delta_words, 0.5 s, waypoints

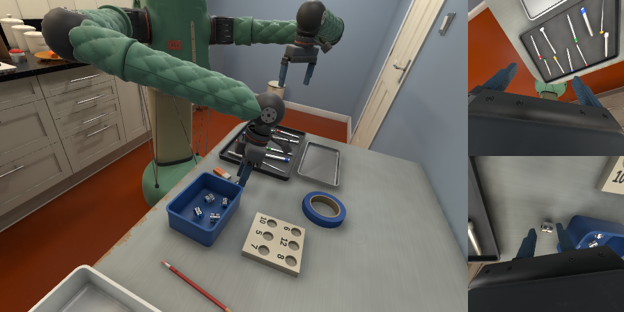R 65 421 510, -20 97 -11, 2 -11 -99, 40. L 245 226 841, 0 100 0, -88 0 -47, 110. Camera 463, 6 56 82, 99 -10 0

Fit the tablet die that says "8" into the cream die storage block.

R right 4 down 3 away 12 tipnear 3 ccw 34 tipleft 14 L down 1 tipaway 0
